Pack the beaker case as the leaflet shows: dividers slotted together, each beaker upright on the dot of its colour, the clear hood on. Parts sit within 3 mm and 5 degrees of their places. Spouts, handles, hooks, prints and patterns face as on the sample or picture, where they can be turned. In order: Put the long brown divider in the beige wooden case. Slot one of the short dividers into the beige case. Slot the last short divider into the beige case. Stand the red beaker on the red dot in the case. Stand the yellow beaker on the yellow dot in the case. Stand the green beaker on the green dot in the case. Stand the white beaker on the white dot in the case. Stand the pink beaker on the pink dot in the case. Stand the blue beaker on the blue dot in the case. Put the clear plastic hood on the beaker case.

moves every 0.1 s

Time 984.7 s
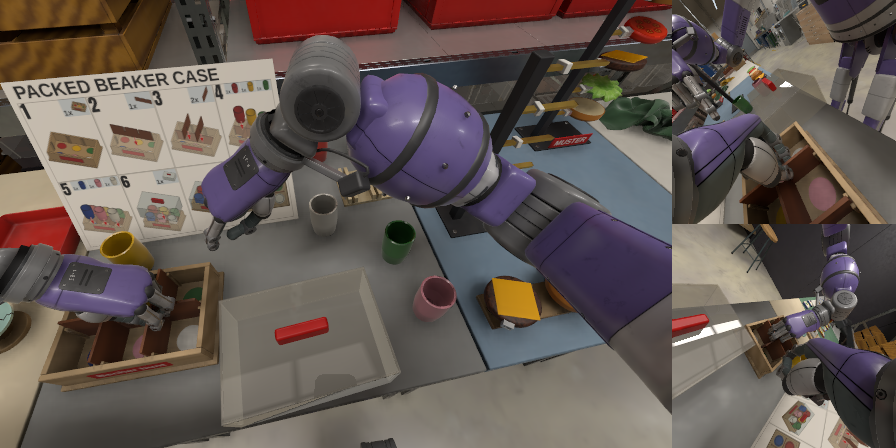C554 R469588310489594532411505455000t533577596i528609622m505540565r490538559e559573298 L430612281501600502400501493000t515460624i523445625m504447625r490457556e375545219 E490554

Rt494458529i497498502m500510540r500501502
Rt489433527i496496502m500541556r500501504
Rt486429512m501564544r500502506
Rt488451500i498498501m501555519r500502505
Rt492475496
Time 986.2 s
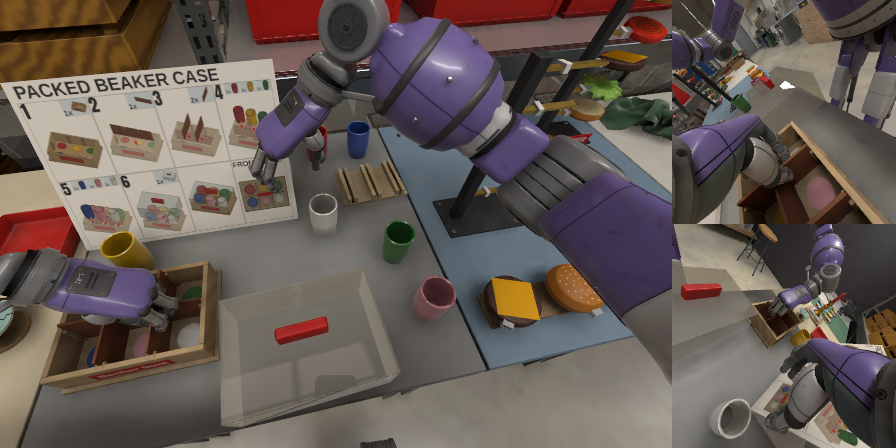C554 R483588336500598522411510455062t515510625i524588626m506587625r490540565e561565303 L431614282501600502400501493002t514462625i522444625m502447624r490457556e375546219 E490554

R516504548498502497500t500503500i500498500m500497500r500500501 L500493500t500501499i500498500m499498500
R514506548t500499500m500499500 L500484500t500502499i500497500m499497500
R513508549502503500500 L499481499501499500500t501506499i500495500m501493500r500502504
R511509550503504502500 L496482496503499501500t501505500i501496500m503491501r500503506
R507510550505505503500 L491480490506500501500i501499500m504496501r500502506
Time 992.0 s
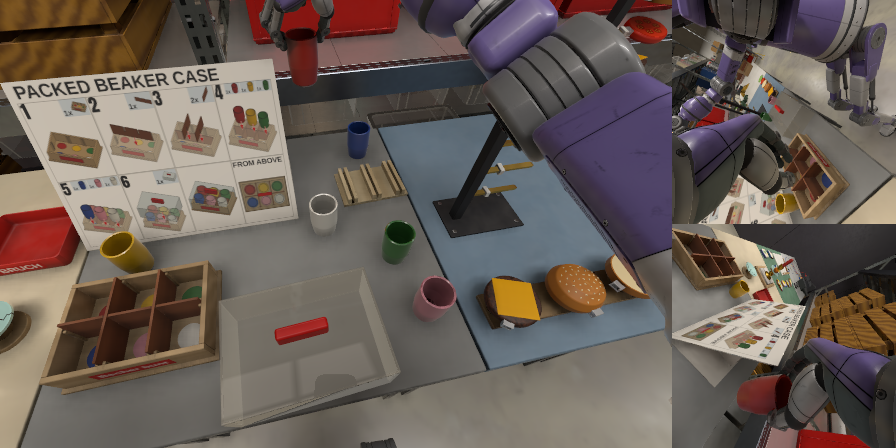C554 R482554380490587549402500479046t515514624i524575625m507575625r490542556e549541310 L400565251492593537401496489013t515467624i523440625m506439625r490460566e398511164 E490554

R481467462500502500500
R479477459499502500500
R474486457499502501500
R472493456500502500500
R470500455
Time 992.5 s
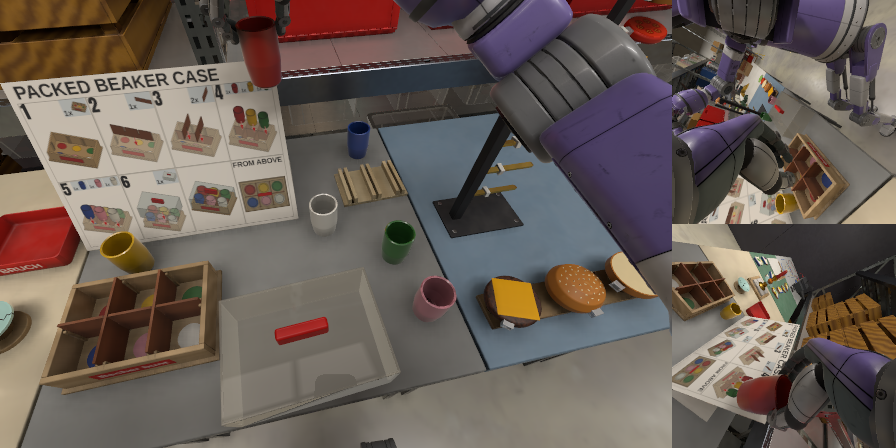C554 R471545359492586550402501482046t515514624i524575625m507575625r490542556e551541310 L400565251492593537401496489013t515467624i523440625m506439625r490460566e398511164 E490554

R469505456
R467510457
R467514459
R467517460499498501500
R467518463499497501500
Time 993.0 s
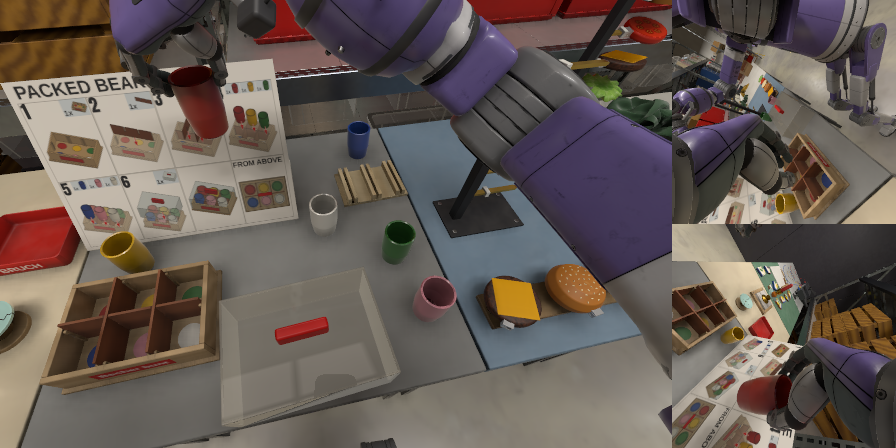C554 R452552334491587549402500481046t515514624i524575625m507575625r490542556e543547309 L400565251492593537401496489013t515467624i523440625m506439625r490460566e398511164 E490554

R466521464500496500500
R464522465500495500500e476508495
R464523466500494500500
R465524467500494500500
R466525469500493500500
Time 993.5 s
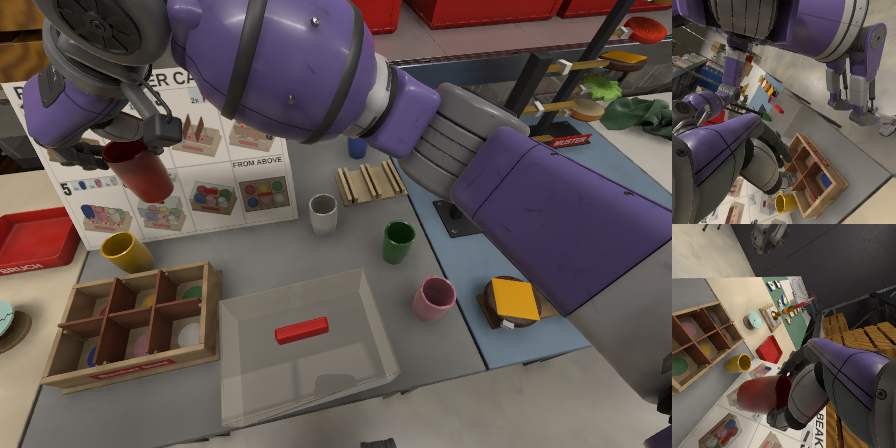C554 R432565316486587548404500472046t515514624i524575625m507575625r490542556e529552306 L400565251492593537401495489013t515467624i523440625m506439625r490460566e398511164 E490554

R466526469500492501500e480500495
R465526469500491501500e484486499
R466526470499489500500e482482498
R466527470499488500500e479482496
R468527471500488501500e477482494
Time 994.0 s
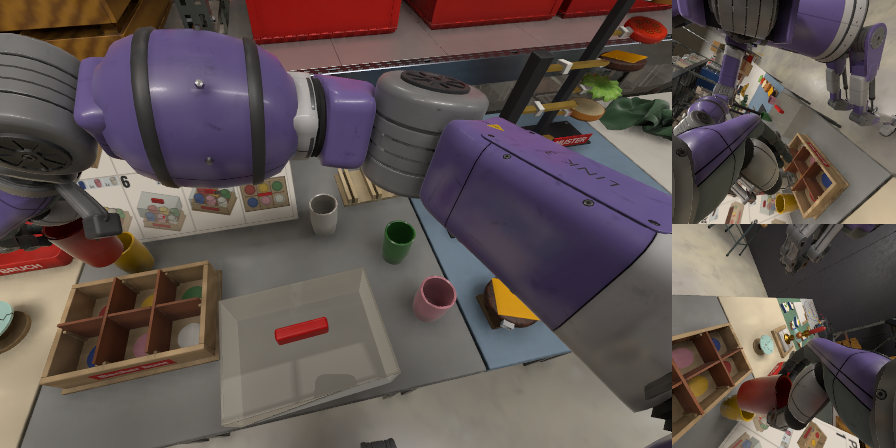C554 R413580298477587544411500454046t515514624i524575625m507575625r490542556e518547304 L400565251492593537401495489013t515467624i523440625m506439625r490460566e398511164 E490554

R470526472500487501500e477484492
R474523475500486501500e478495490
R483517483500489500500
R491510491499492500500
R497504497t499513498i500494499r500501500
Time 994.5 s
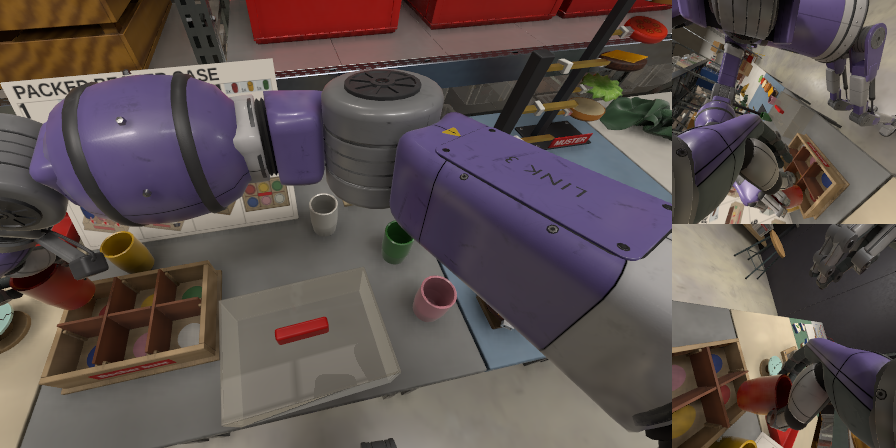C554 R403589288469587539422500437046t515514624i524575625m507575625r490542556e508545299 L400565251492593537401496489013t515467624i523440625m506439625r490460566e398511164 E490554

R499501499500499501500
hold
hold
hold
R501508500
R501517500501500501500
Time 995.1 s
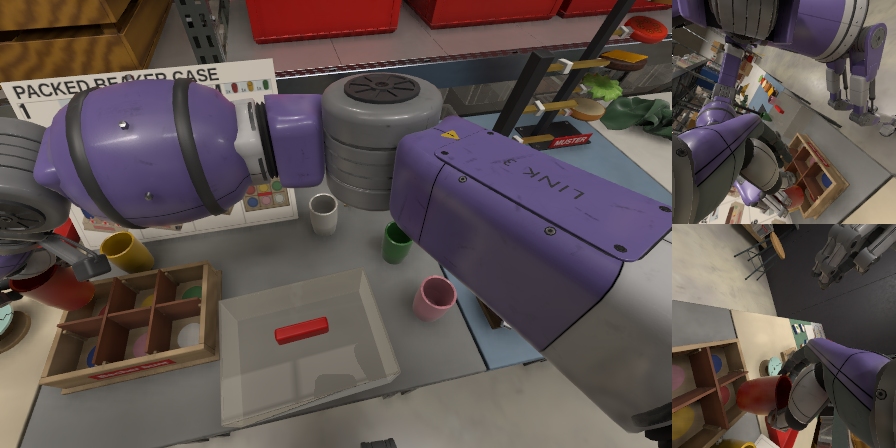C554 R402590288468586539422499437046t514514624i524575625m507575625r490543556e508546299 L400565251492592537401496489013t515467624i523440625m506439625r490460566e398511164 E490554

R501525501
R500528500
R500528500e501525493
R500524500t501513499
R500518500
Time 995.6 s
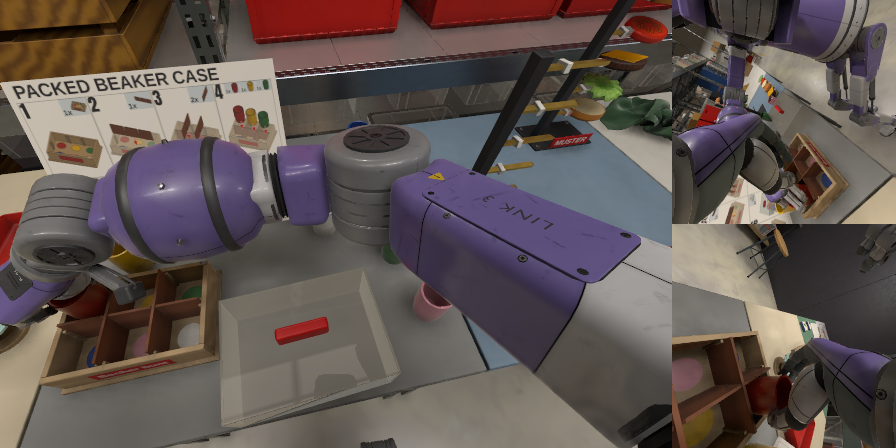C554 R403605288467586539422499437046t514514624i524575625m507575625r490543556e509556296 L400565251492593537401496489013t515467624i523440625m506439625r490460566e398511164 E490554

R500511500
R500506499
hold
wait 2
R500500500t502522496i499490498m499489497r500500501
R500501500
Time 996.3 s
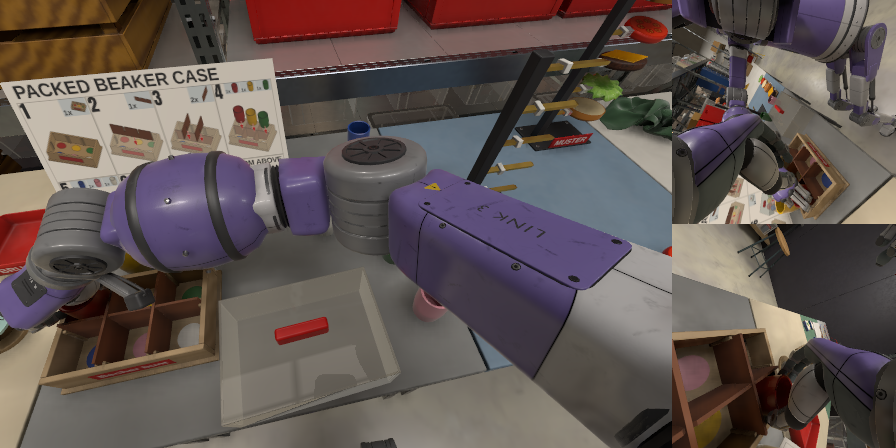C554 R403608288467586540422499437046t515514624i524575625m507575625r490543556e508558295 L400565251492593537401496489013t515467624i523440625m506439625r490460566e398511164 E490554

R500502500t501507499i500497499m500497499r500499500
Rt500499500i500501500m500501500r500500499
Rt500498500i500502500m500502500
Rt500498500i500502500m500502500
Rt500498500i500502500m500502500
Rt500496500i500504500m500504500
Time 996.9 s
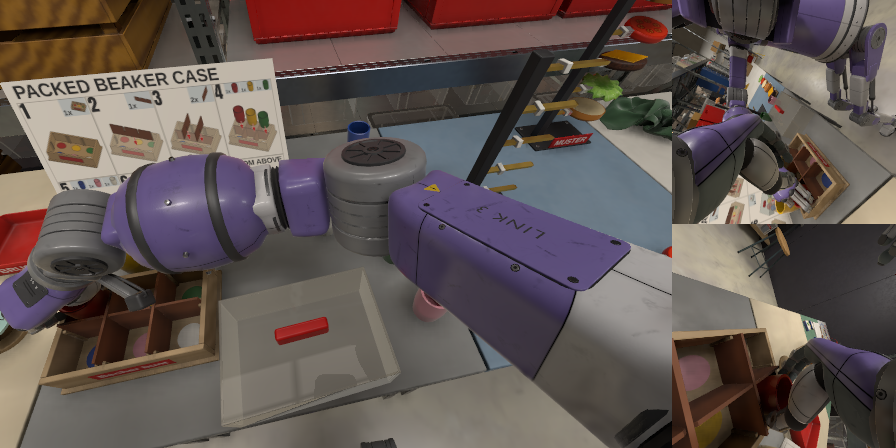C554 R403609288467586540422499437051t515512624i524578625m506578625r490543556e508559295 L400565251492593537401496489013t515467624i523440625m506439625r490460566e398511164 E490554

Rt500495500
Rt500495500
Rt500494500
hold
R500499500
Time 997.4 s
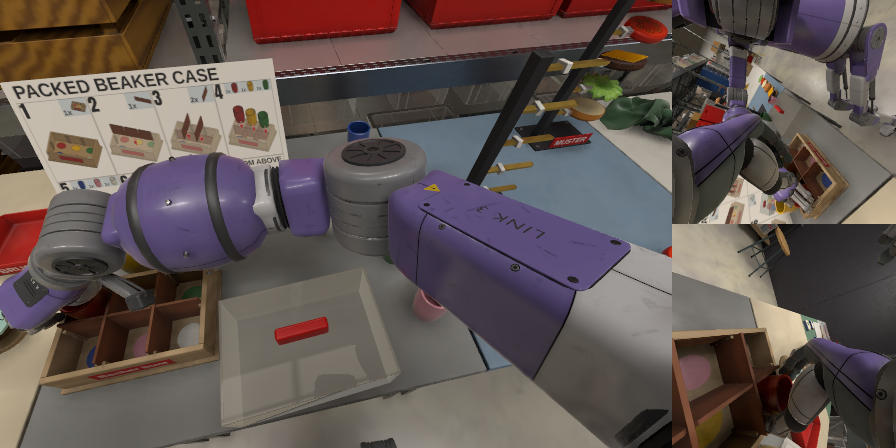C554 R403609288467586540422499437060t514506624i524581625m506581625r490543556e508559295 L400565251492593537401496489013t515467624i523440625m506439625r490460566e398511164 E490554

R499496500t501503500i500501500m500501500r500498505
R499488500t501505500r500499505
R500482500t500501500i500505500m500504500r500499506
R501482505t500499500m500504500r500499505
R502486511500501500500r500499505
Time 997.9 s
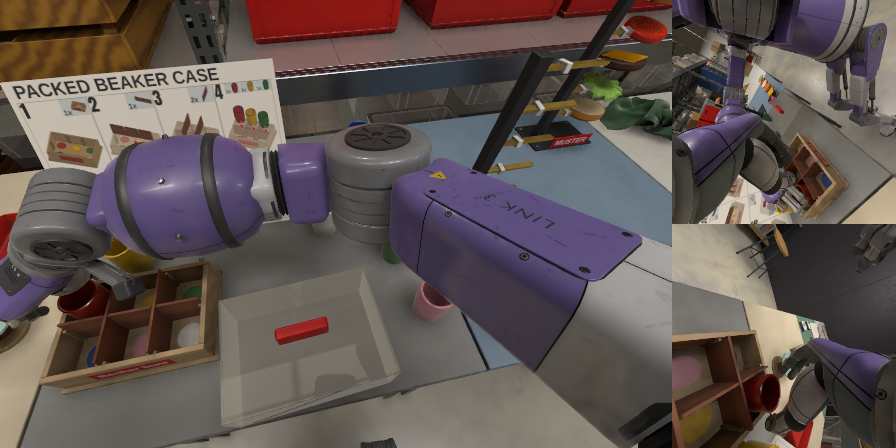C554 R403601290467586540422499437062t515508624i524586625m506585625r490541564e509555297 L400565251492592537401496489013t515467624i523440625m506439625r490460566e398511164 E490554

R503492524500502499500
R505498535499502499500
R506502541499503500500
R506504542500503500500
R504507532500503499500
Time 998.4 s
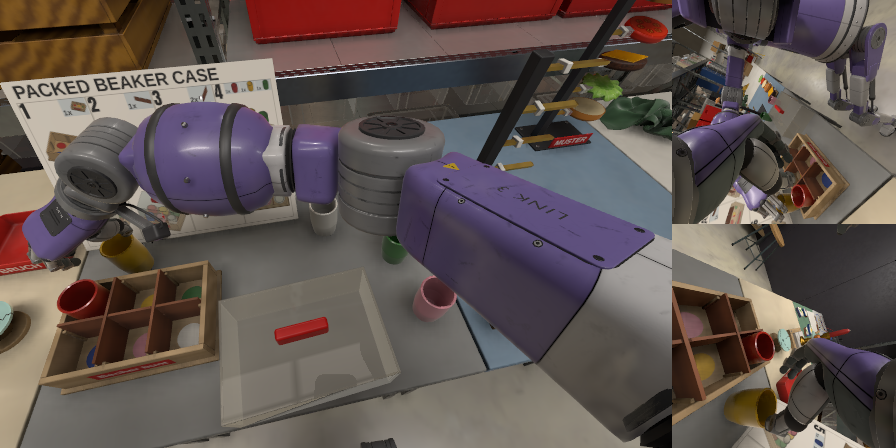C554 R406601309470587540419500441063t515508624i524586625m506586625r490540566e511554298 L400565251492593537401496489013t515467624i523440625m506439625r490460566e398511164 E490554

R502508518
R501505508
R500501502500501500500
hold
hold
hold
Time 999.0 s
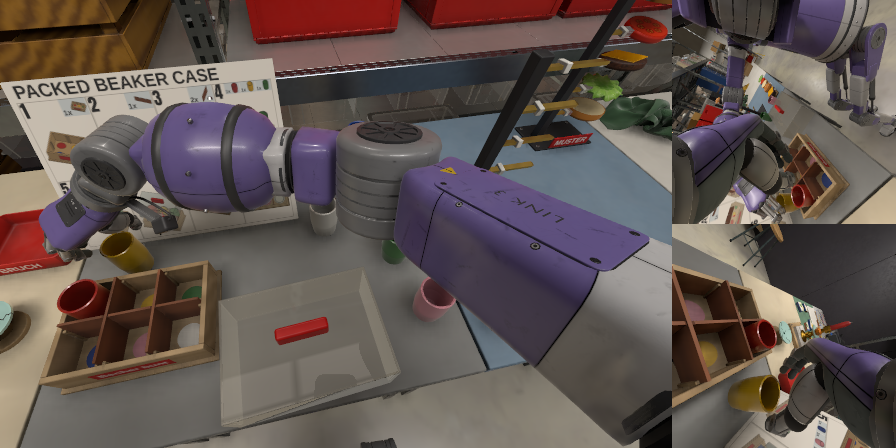C554 R406603313472587541418500443063t515508624i524586625m506586625r490540566e510555298 L400565251492593537401496489013t515467624i523440625m506439625r490460566e398511164 E490554

R500506500
R499512500
R499514500
R500513500t500503500i499496500m500497500e499503498
R500510500t500506500i499494500m500495500
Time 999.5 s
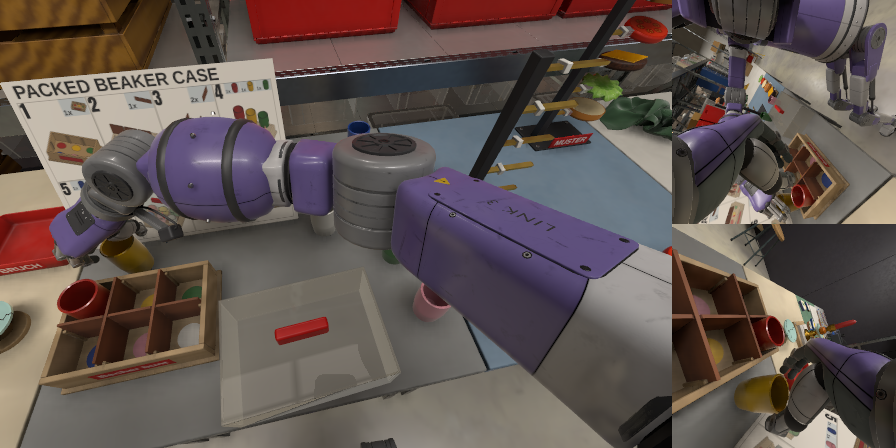C554 R406609313472587540418500443062t515508624i524585625m506585625r490540566e510558296 L400565251492593537401496489013t515467624i523440625m506439625r490460566e398511164 E490554

R500505500i500494500
R500503500t500505500i500495500m500495500
Rt500504500i500495500m500495500
Rt500504500i500495500m500495500
Rt500499500i500500501m500500501
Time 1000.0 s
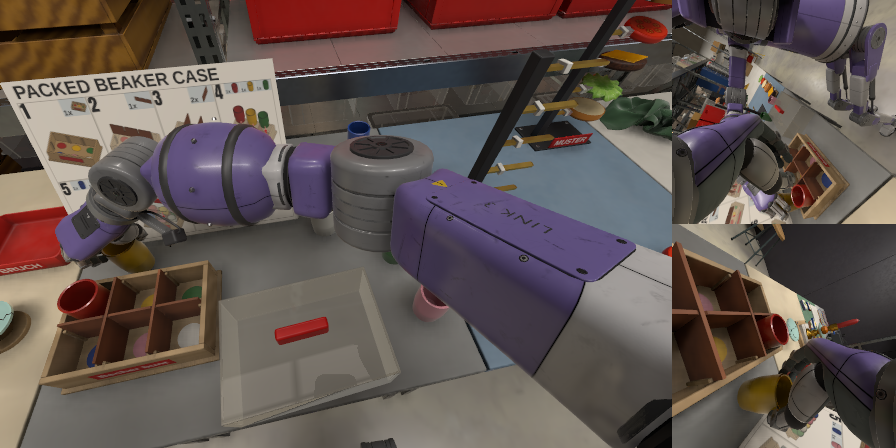C554 R406610313472587541418500443048t515514624i524577625m506578625r490540566e509558296 L400565251492593537401496489013t515467624i523440625m506439625r490460566e398511164 E490554

Rt500505500i500499500m500499500
Rt501510499i500497500m500497499r500500497
Rt501513498i499494499m500495498
Rr500500497
Rt501512499i499492499m500492499r500500497
hold
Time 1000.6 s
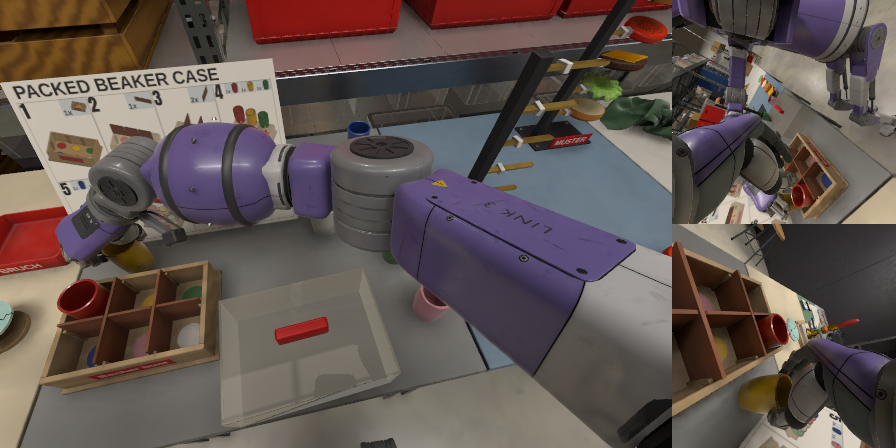C554 R406610313472587541418500443046t515516624i523577625m507577625r490541561e509558296 L400565251492593537401496489013t515467624i523440625m506439625r490460566e398511164 E490554

R500498499r500500497
R500489499t500513498m500494498r500501497
R500477500
R501466499i500494499r500501498
R504460495500498500500
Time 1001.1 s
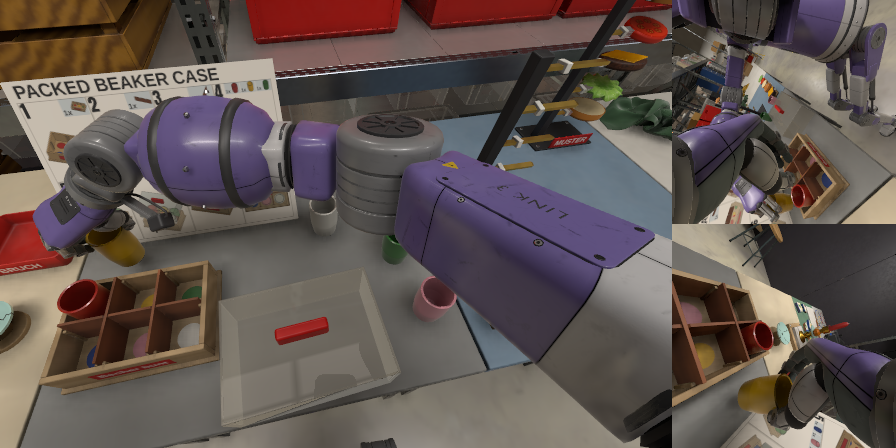C554 R406599312471587541418500442046t515515624i524576625m507577625r490542557e511554298 L400565251492593537401496489013t515467624i523440625m506439625r490460566e398511164 E490554

R513464482500495500500m499494499r500501498
R522471469500493500500e524485515
R526482464500491500500e526490513
R526490463500490500500
R519500472499492499500
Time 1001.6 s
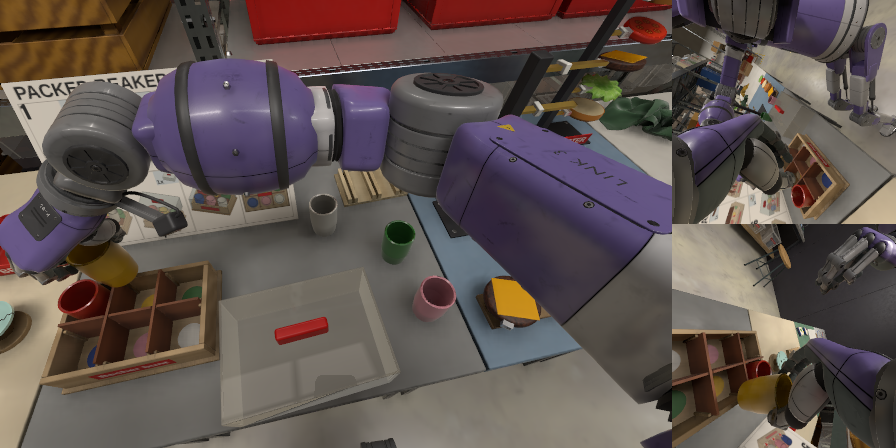C554 R417588295465586537428500431046t515516624i524576625m506577625r490543556e522548305 L400565251492592537401496489013t515467624i523440625m506439625r490460566e398511164 E490554

R512506484499494499500
R506506493499496500500
R501503497
R500501499
hold
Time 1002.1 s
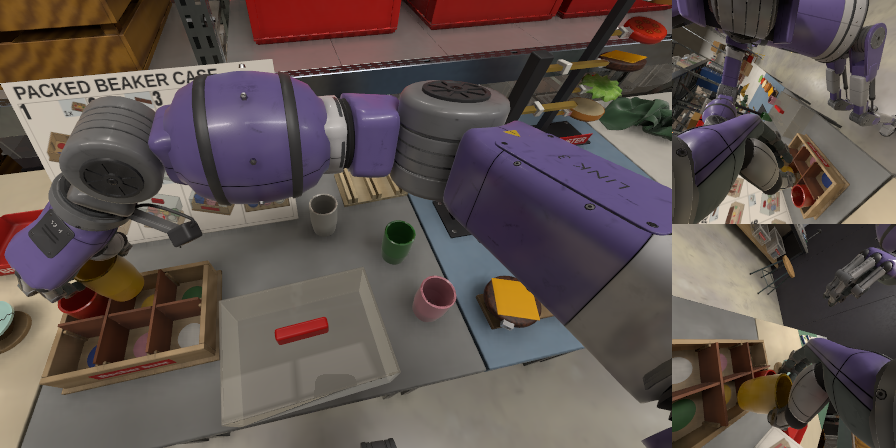C554 R420590292464587534431500428046t515516624i524576625m506577625r490543556e525550305 L400565251492593537401496489013t515467624i523440625m506439625r490460566e398511164 E490554

hold
R500508500500500499500
R500516500
R500524500
R500528500499500500500
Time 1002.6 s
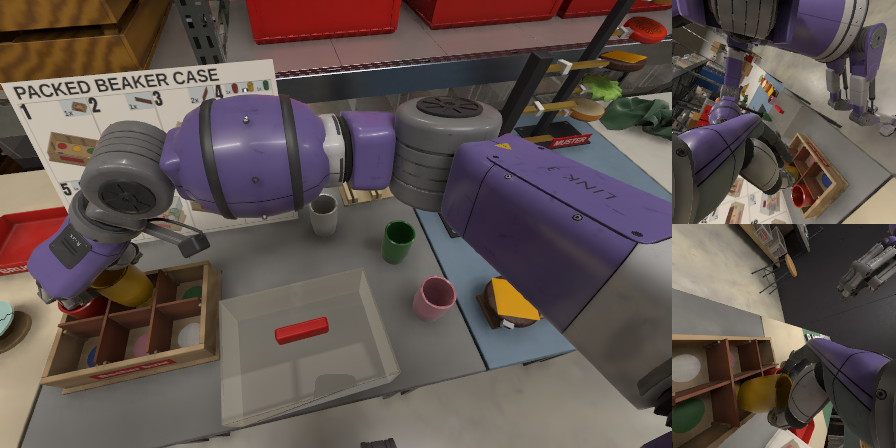C554 R420598293465587534431500428046t515516624i524576625m506577625r490543556e525553305 L400565251492593537401496489013t515467624i523440625m506439625r490460566e398511164 E490554

R500528500
R500524500
R500517499
R500510500e499502499
R500505500
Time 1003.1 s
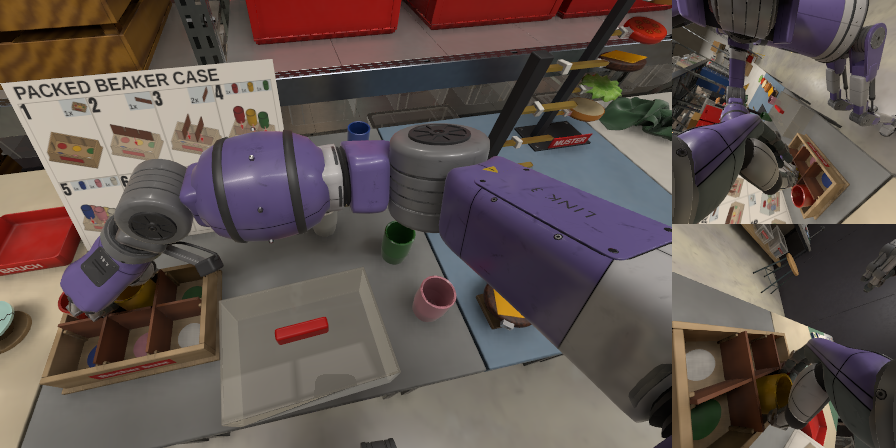C554 R420608293465587533431500428046t515516624i524576625m506577625r490543556e525559303 L400565251492592537401496489013t515467624i523440625m506439625r490460566e398511164 E490554

hold
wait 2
R500500500t502522496i499489498m500490498r500500501
R500501500t502521496i499490498
R500502500t500507499i500497499m500497499r499500500
Rt500499500i500501500m500501500r500500499
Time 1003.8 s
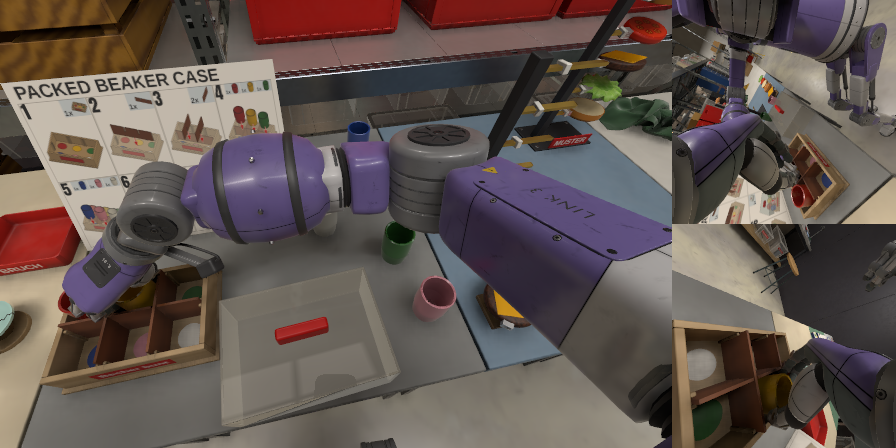C554 R420609292465587533431500428046t515516624i524576625m506577625r490543557e524560302 L400565251492593537401496489013t515467624i523440625m506439625r490460566e398511164 E490554

Rt500498500i500502500m500502500
Rt500498500i500502500m500502500
Rt500498500i500503500m500503500
Rt500496500i500504500m500504500
Rt500497500r500499503
Ri500503500r500499504
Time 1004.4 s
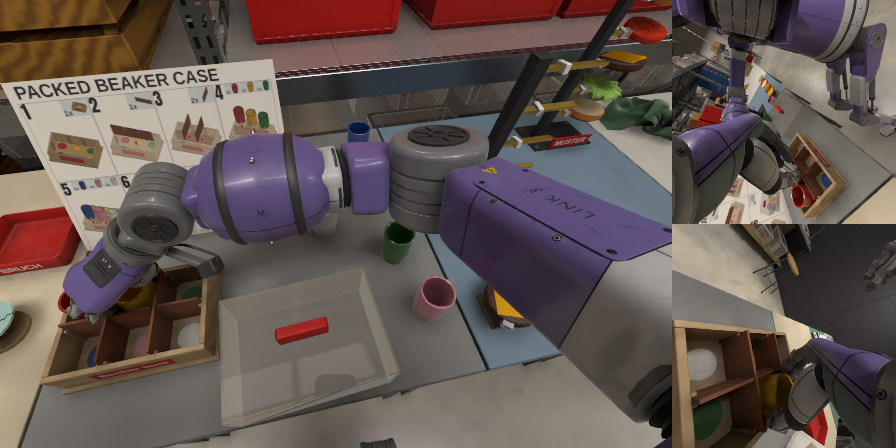C554 R420609292465587533431500428056t515511624i524581625m506582625r490542557e524560302 L400565251492593537401496489013t515467624i523440625m506439625r490460566e398511164 E490554

hold
Ri500502500
R500499500i500502500
R500497500
R500488500
R501480500t500497500i500503500m500503500r500499503
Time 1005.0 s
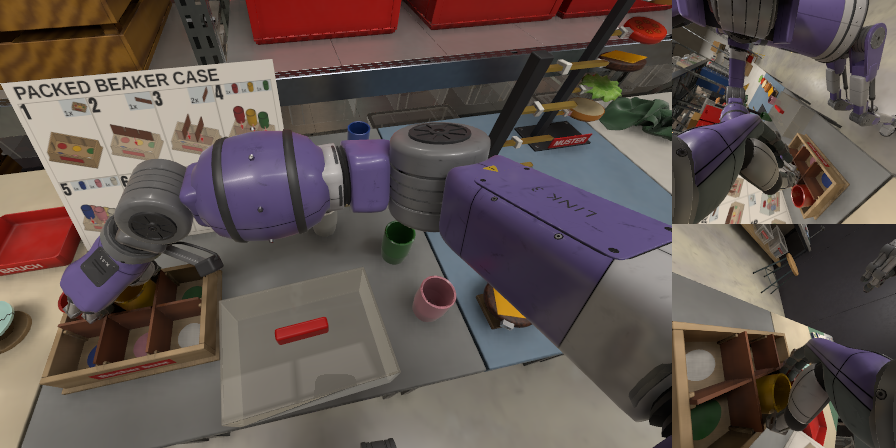C554 R420607292465587533431500428058t515510624i524583625m506583625r490542560e525558303 L400565251492593537401496489013t515467624i523440625m506439625r490460566e398511164 E490554

R505481501500501500500r500499505
R512488503500503499500t500498500r500499505
R526493507500504499500
R539496510499504499500
R548498512499505499500r500500501e547497508
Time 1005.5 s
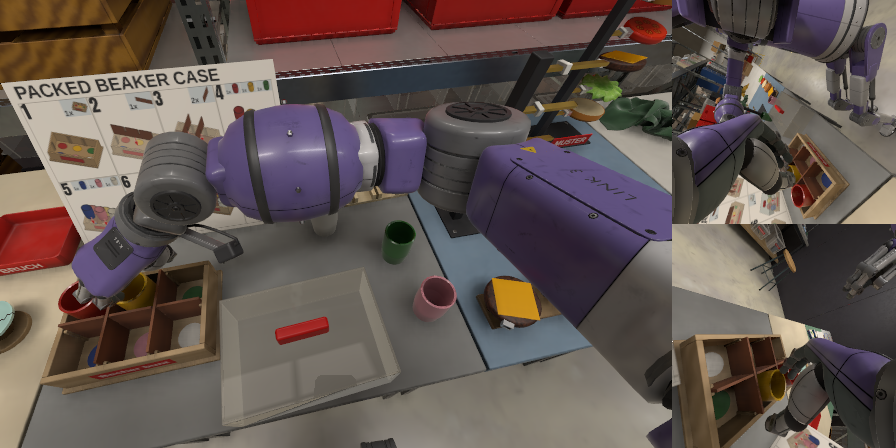C554 R431600295467588535427500431063t515508624i524586625m506585625r490540565e535555306 L400566251492592537401496489013t515467624i523440625m506439625r490460566e398511164 E490554

R552499512499506499500e551496505
R552500512499506499500e552497501
R552501513498505499500e552497497
R553501513498505499500
R551500512499505499500
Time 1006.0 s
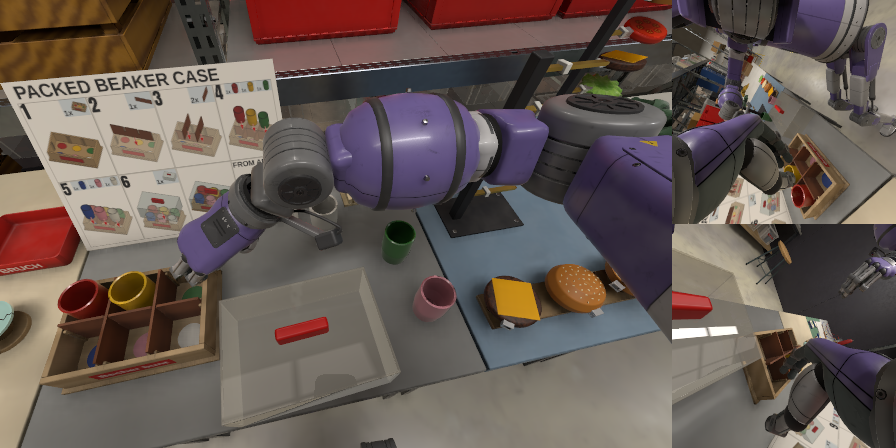C554 R459600302472589536420500439063t515508624i524586625m506585625r490540566e564554306 L400565251492592537401496489013t515467624i523440625m506439625r490460566e398511164 E490554

R552501512499505498500
R553502513498506498500
R551501513499506499500
R553501514499505499500e547488475
R554501513499505499500e544487472
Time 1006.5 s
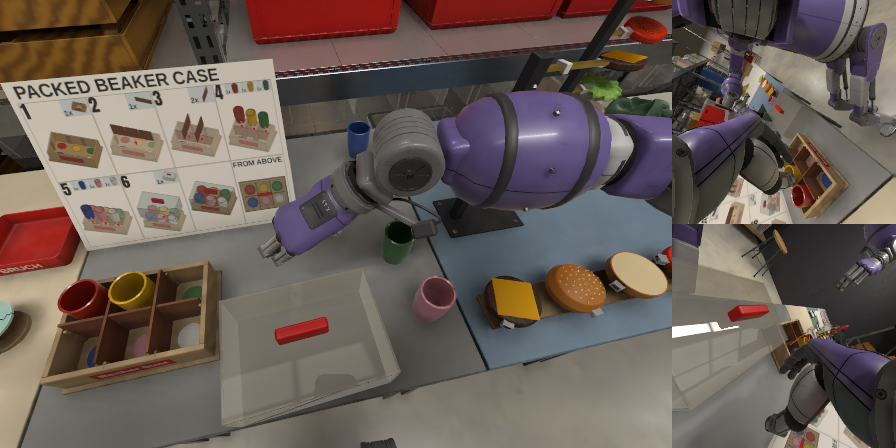C554 R488600309477590537415500448063t515508624i524586625m506585625r490540566e591550295 L400565251492592537401496489013t515467624i523440625m506439625r490460566e398511164 E490554

R552501513499506499500e540488470
R552502513498506499500
R552502513498506499500
R550503513499506498500
R544504511499506498500
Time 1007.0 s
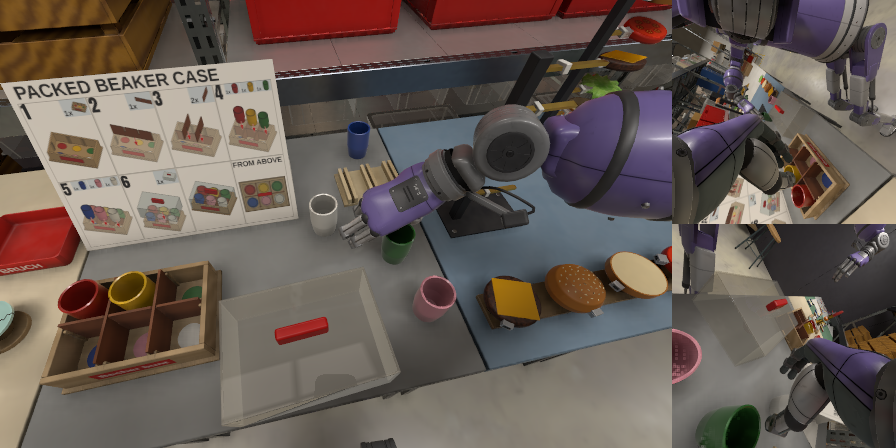C554 R517601316483591537409500458063t515508624i524586625m506585625r490540566e610544278 L400565251492592537401496489013t515467624i523440625m506439625r490460566e398511164 E490554

R534504508498506499500
R522504505498505499500
R510503503
hold
R500500500
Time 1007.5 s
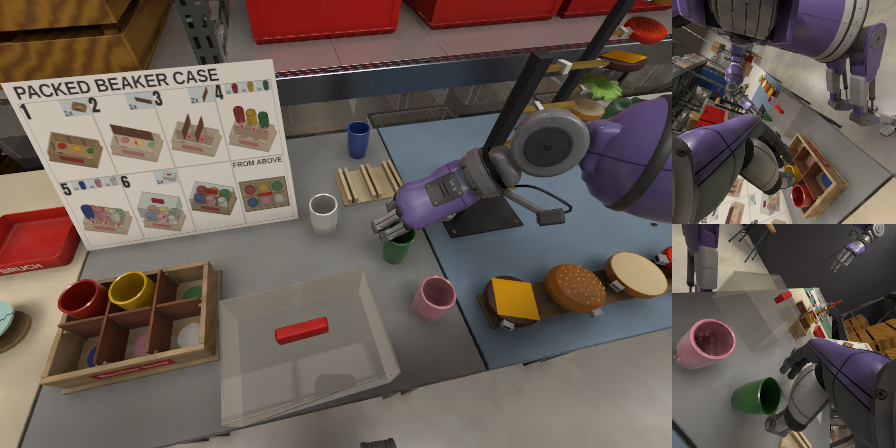C554 R528603318486592536407501464063t515508624i524586625m506585625r490540566e615542271 L400565251492593537401496489013t515467624i523440625m506439625r490460566e398511164 E490554

hold
hold
R499506501500500501500
R499513502
R500516501
R500514501t500503500i500496500m500497500
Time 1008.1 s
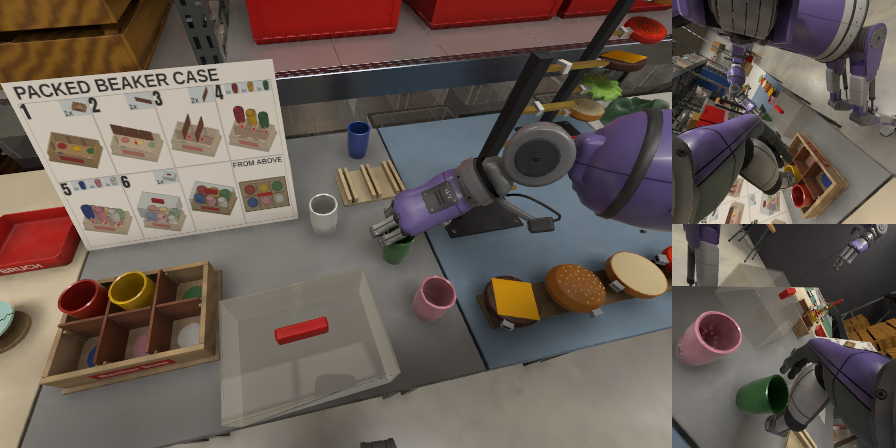C554 R527608319486592536407500464063t515508624i524586625m506585625r490540566e614544272 L400565251492593537401496489013t515467624i523440625m506439625r490460566e398511164 E490554

R500510500t500505500i500494500m500495500
R500506500i500494500m500495500
Rt500504500i500495500m500495500
Rt500504500i500495500m500495500
Rt500504500i500495500m500495500
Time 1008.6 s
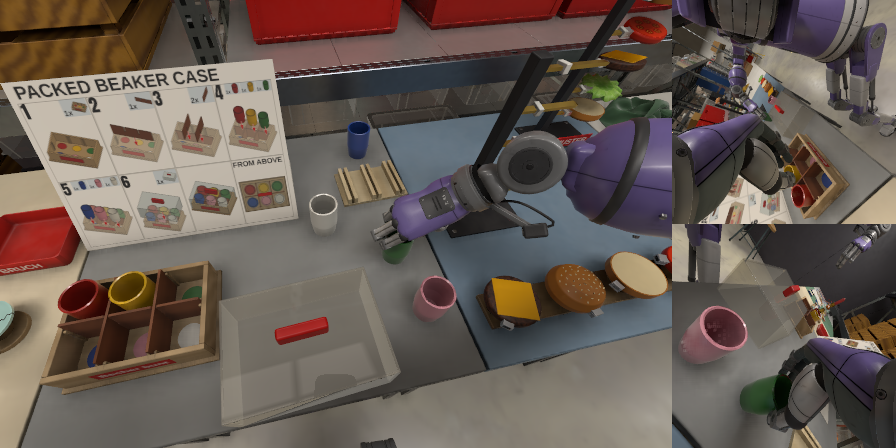C554 R527610319486592536407500464049t515514624i524578625m506577625r490540566e613545272 L400565251492593537401496489013t515467624i523440625m506439625r490460566e398511164 E490554

Rt500499500i500501500m500495500
Rt500502500i499500500m500499500
Rt501507499i499497500m500498499r500500499
Rt501513499i500494500m500496499r500500497
Rt501513498i500494499m500495498
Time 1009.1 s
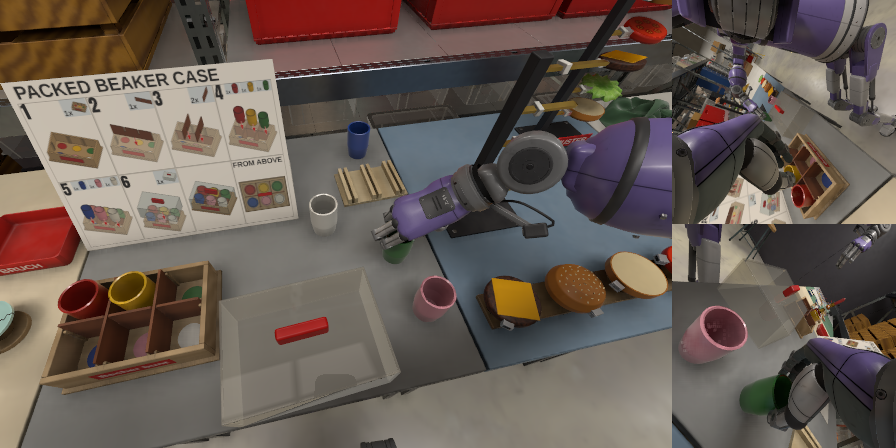C554 R527610319486592536407500464047t515515624i524577626m506576625r490540564e613545272 L400565251492593537401496489013t515467624i523440625m506439625r490460566e398511164 E490554

Rt500513498i500493499m500493498r500500497
Rr500500497
R499499500i499493499
R497494499500499500500r500500497
R492490498
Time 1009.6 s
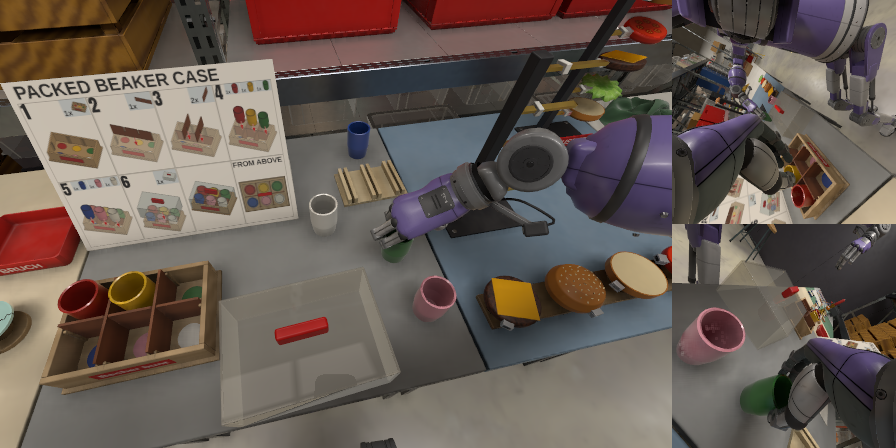C554 R526609319485592536407500463046t515515624i524577625m506576625r490540560e613545273 L400565251492593537401496489013t515467624i523440625m506439625r490460566e398511164 E490554

R480489495500497500500r500501497e493497512
R467490491500495500500
R457489489500494500500
R450489488500493500500t501513499r500501499
R449488488500493500500
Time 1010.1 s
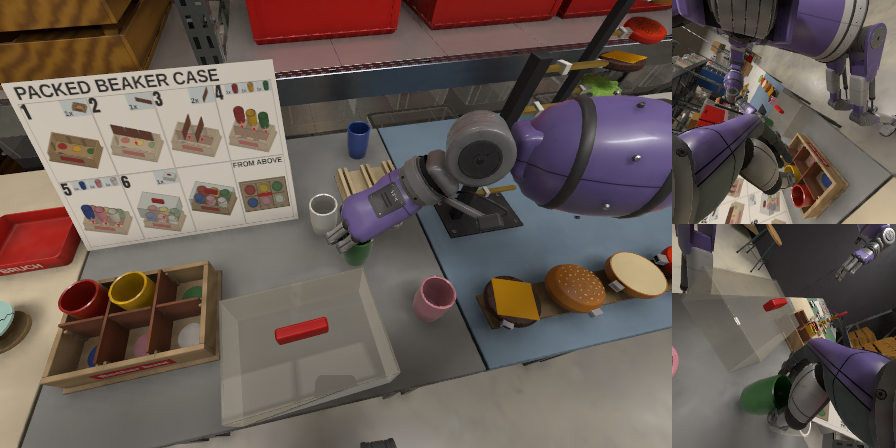C554 R505603313482592535411500454046t515515624i524577625m506576625r490542557e604547284 L400566251492593537401495489013t515467624i523440625m506439625r490460566e398511164 E490554

R449488487500493500500e465503533
R448488486500492501500r500501499e460501533
R449489487500492501500e458501529
R449488487500493500500
R448488488501493500500
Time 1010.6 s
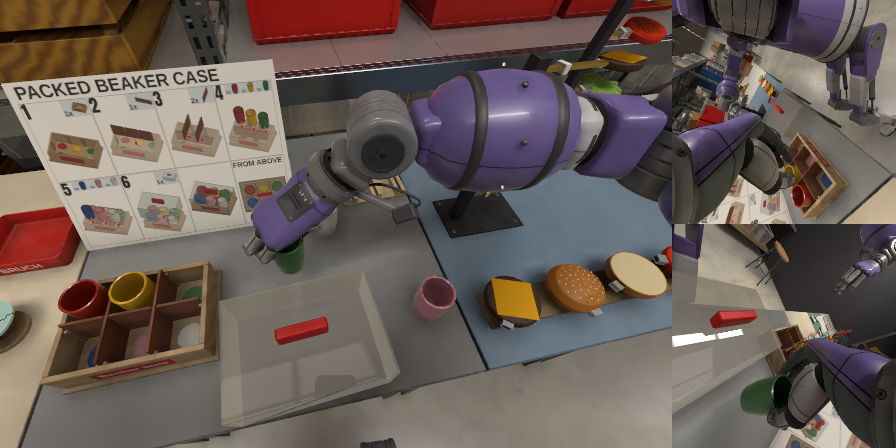C554 R477597306478592532419500442046t515515625i524577625m506576625r490543556e582548301 L400566251491593537401495488013t515467624i523440625m506439625r490460566e398511164 E490554

R449489487500492500500
R449489487500492501500
R449489487500493501500e449496513
R450489488500493501500e448494509
R452490488500492500500e450495505
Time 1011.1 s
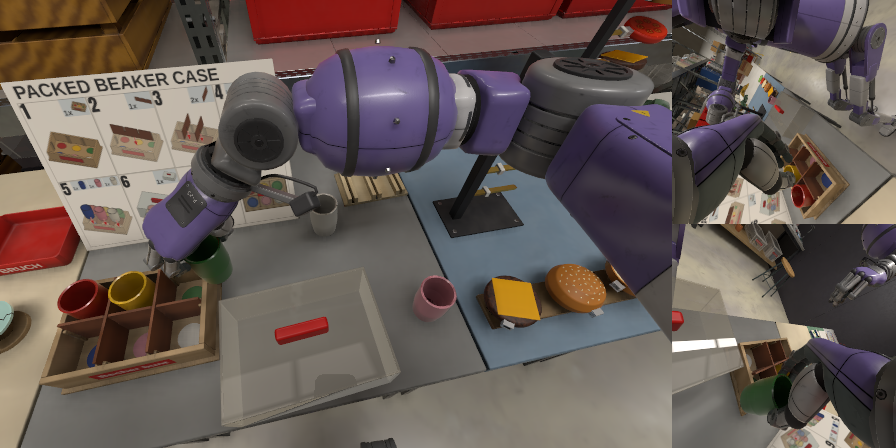C554 R449591299473592528428500431046t515515625i524577625m506576625r490543556e554547309 L400565251491593537401495489013t515467624i523440625m506439625r490460566e398511164 E490554

R456492489501492500500e453497501
R467496492501494501500e466500498
R478499494500495501500e477502497
R491501497e490501499
hold
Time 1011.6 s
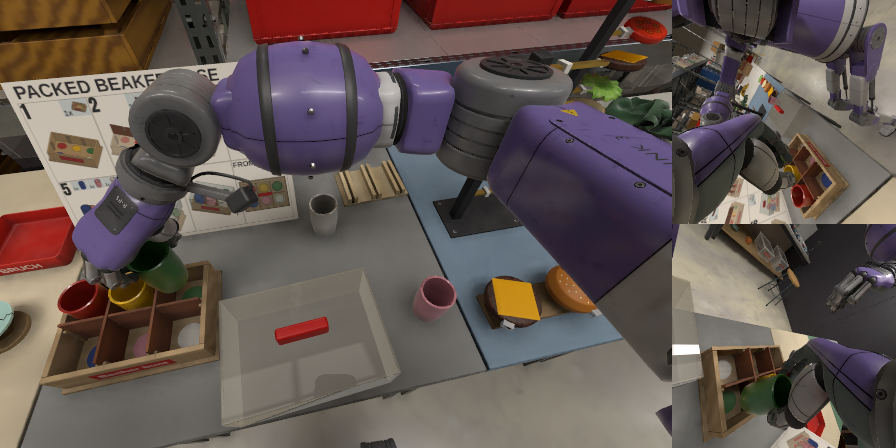C554 R436590296471592526434500425046t515515625i524577625m506576625r490543556e537546309 L400565251492593537401496489013t515467624i523440625m506439625r490460566e398511164 E490554

R500499501
hold
hold
hold
R501508500500500499500
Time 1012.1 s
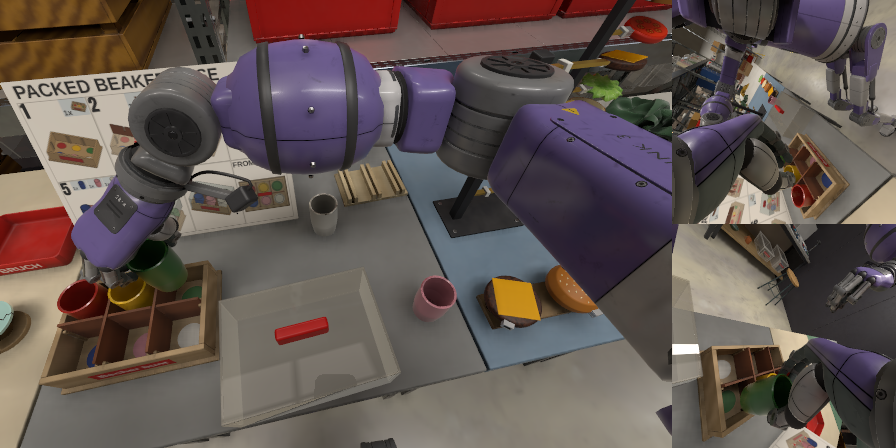C554 R436590296470592526434500425046t515515625i524577625m506576625r490543556e537546309 L400565251492593537401496489013t515467624i523440625m506439625r490460566e398511164 E490554

R501516501499500498500
R500524501
R500528500
R500528500500500499500
R500524500
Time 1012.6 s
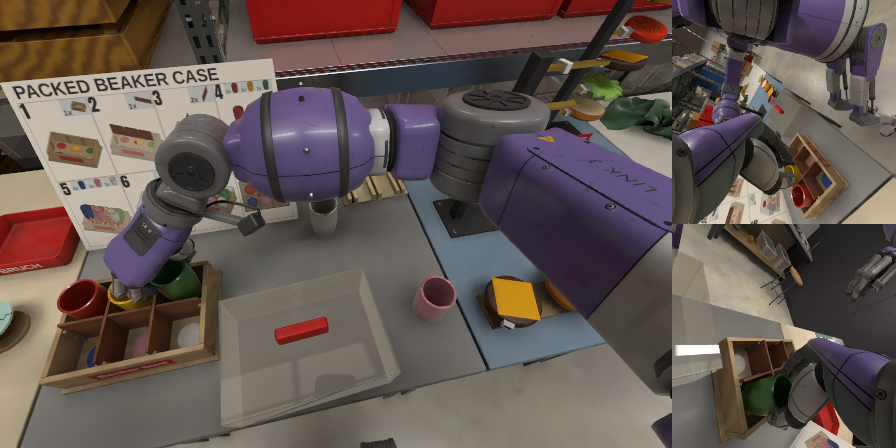C554 R436603296473593525434501425046t515515625i524577625m506576625r490543556e536553307 L400565251492593537401496489013t515467624i523440625m506439625r490460566e398511164 E490554

R500517500
R500511500
R500505499
hold
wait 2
R501501501t501522496i499489499m500489498r500500501
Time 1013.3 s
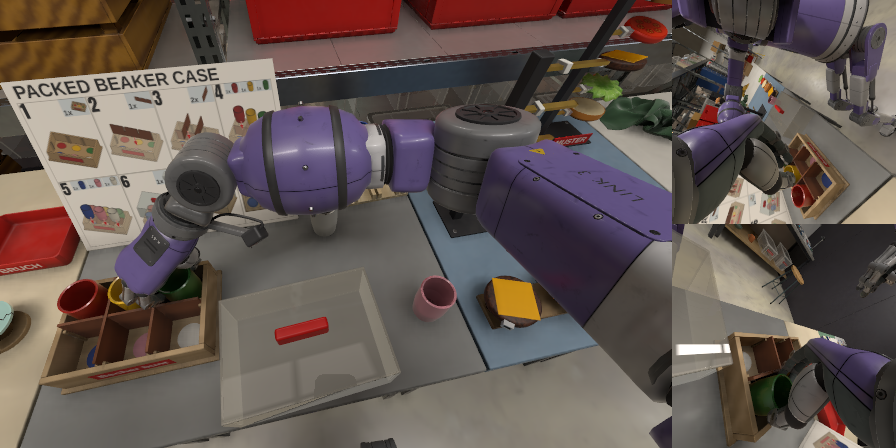C554 R436608296473593525434501425046t515515625i524577625m506576625r490543556e536556306 L400565251492593537401496489013t515467624i523440625m506439625r490460566e398511164 E490554

R501502501t501521496i499489498m500490498
Rt500507499i500497499m500497499r500499500
R500501500t500499500i500501500m500501500r500500499
Rt500498500i500502500m500502500
Rt500498500i500502500m500502500
